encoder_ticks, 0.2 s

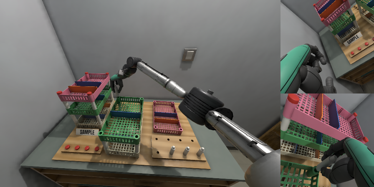R joints 80 5 -60 52 78 -65 -22, 613 84 1125, 4 7 -100, 48 88 8, 8, tips 15 36 124, 24 62 126, 5 56 125, -10 43 56, -22 42 51. L joints 90 136 -59 131 117 -75 -10, 227 447 1242, 0 0 -100, -99 15 0, 19, tips 17 -23 107, 17 -71 107, 7 -44 74, -10 -40 66, -21 -39 60. Torso joints 364. Base. Camera 101 -8 1441, 83 -9 -56, -10 -99 0
2957,2101,1362,2638,2933,1306,1794,8,15,36,124,24,62,126,5,56,125,-10,43,56,-22,42,51,3071,3599,1373,3534,3383,1198,1938,19,17,-23,107,17,-71,107,7,-44,74,-10,-40,66,-21,-39,60,364,0,0,2048

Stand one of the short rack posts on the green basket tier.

2954,2104,1361,2642,2930,1312,1794,0,18,61,113,21,46,120,5,47,120,-10,42,56,-21,41,51,3071,3599,1373,3534,3383,1198,1937,19,17,-23,107,17,-71,108,6,-44,74,-10,-40,66,-21,-39,60,364,0,0,2048
